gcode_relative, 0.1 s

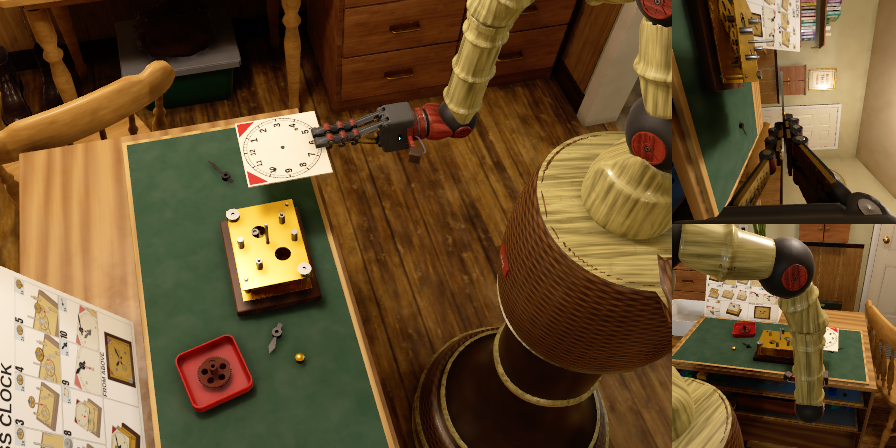R 550 -213 158, 97 23 1, -1 0 100, 2. Base. Camera 557 718 1220, -3 -57 -82, -100 1 3

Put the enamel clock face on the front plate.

G91 G1 X2.9 Y20.2 Z0.8 A0.0 B0.0 C0.0 S0.0
